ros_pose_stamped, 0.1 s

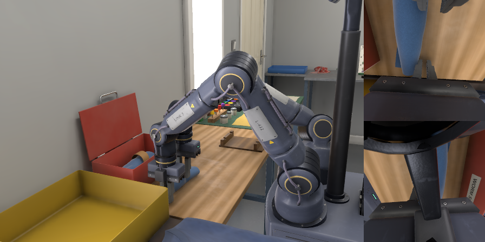R 444 166 57, 0 0 -100, 100 0 0, 18. L 446 278 19, 0 0 -100, -100 0 0, 11. Camera -61 1112 560, 45 -85 -28, -89 -46 -4
right_pose: {position: {x: 0.4435, y: 0.1658, z: 0.0573}, orientation: {x: -0.707, y: -0.707, z: 0.002, w: 0.000}}
right_gripper: {position: 0.0181}
left_pose: {position: {x: 0.4460, y: 0.2781, z: 0.0189}, orientation: {x: -0.708, y: 0.706, z: 0.001, w: 0.001}}
left_gripper: {position: 0.0108}

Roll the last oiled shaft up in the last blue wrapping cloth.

right_pose: {position: {x: 0.4434, y: 0.1657, z: 0.0505}, orientation: {x: -0.707, y: -0.707, z: 0.001, w: 0.000}}
left_pose: {position: {x: 0.4460, y: 0.2781, z: 0.0188}, orientation: {x: -0.708, y: 0.706, z: 0.000, w: 0.002}}
